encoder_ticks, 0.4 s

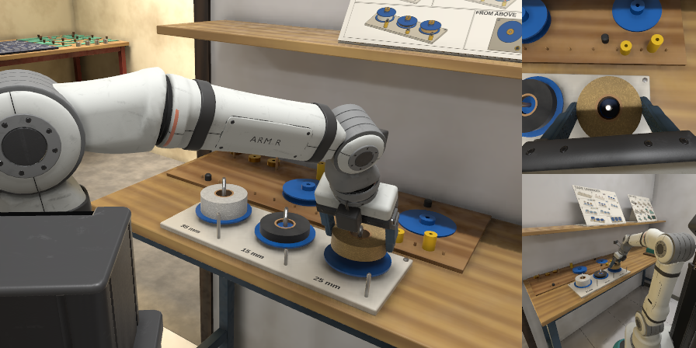R joints 69 -13 117 22 54 -46, 264 -352 56, 42 -27 -87, -54 -84 0, 89. Torso joints 121. Base. Camera -397 -123 438, 92 -9 -38, -9 -100 3
2836,1896,3381,2294,2657,1526,89,121,0,0,2048

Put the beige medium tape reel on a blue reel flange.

2836,1897,3388,2296,2650,1522,78,121,0,0,2048
